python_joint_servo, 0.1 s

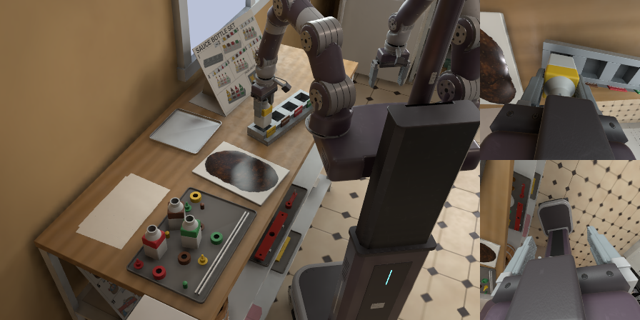R joints -18 11 13 127 0 29 18, 335 -100 262, 0 0 -100, 0 -100 0, 94. L joints 20 31 36 92 0 20 21, 410 318 120, 1 0 -100, 66 -75 1, 53. Torso joints 877. Base. Camera -969 575 1165, 73 -9 -68, -12 -99 0
right.servo_j([-0.312, 0.196, 0.227, 2.220, -0.002, 0.498, 0.313])
right.gripper.move(0.094)
left.servo_j([0.353, 0.548, 0.626, 1.611, 0.004, 0.345, 0.361])
left.gripper.move(0.053)
torso.move(0.877)
base.move(0.000, 0.000, 0.000)

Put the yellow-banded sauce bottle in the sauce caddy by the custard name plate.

right.servo_j([-0.312, 0.198, 0.227, 2.219, -0.002, 0.499, 0.313])
left.servo_j([0.352, 0.567, 0.628, 1.599, -0.002, 0.341, 0.367])
left.gripper.move(0.043)
